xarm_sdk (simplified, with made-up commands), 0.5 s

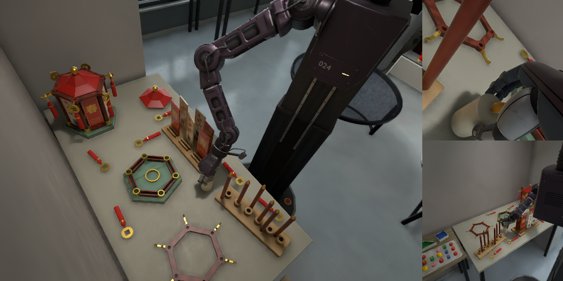R 410 -196 73, 0 0 -100, 99 -14 0, 36, tips 13 14 105, 20 63 105, 5 64 105, -9 34 49, -18 34 44. Base. Camera 853 -21 910, -57 -25 -78, -54 83 12
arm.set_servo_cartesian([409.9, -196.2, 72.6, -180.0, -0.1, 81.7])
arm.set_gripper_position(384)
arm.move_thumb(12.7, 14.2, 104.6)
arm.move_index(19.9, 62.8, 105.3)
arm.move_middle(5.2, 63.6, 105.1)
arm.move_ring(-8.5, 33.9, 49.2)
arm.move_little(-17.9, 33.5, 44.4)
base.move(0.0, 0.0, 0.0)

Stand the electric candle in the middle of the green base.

arm.set_servo_cartesian([441.0, -254.1, 127.0, -180.1, 0.0, 70.5])
arm.set_gripper_position(229)
arm.move_thumb(13.5, 26.6, 102.7)
arm.move_index(19.0, 56.2, 104.2)
arm.move_middle(5.2, 56.9, 103.3)
arm.move_ring(-8.7, 34.4, 48.1)
arm.move_little(-17.7, 34.0, 43.8)
base.move(0.1, 0.0, 0.0)
